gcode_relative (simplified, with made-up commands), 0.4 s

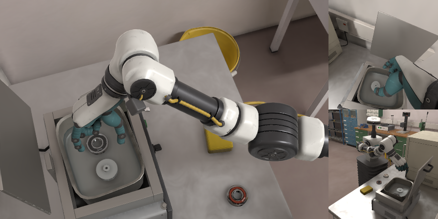R 701 -250 307, -7 31 -95, 99 14 -2, 45, tips 15 6 125, 16 88 126, 6 44 75, -10 40 66, -21 39 59. Camera 580 120 1184, -1 -45 -89, -100 5 -1

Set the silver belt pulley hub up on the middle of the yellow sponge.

G91 G1 X8.8 Y-6.0 Z-60.8 A4.3 B-0.3 C1.5 S45.0
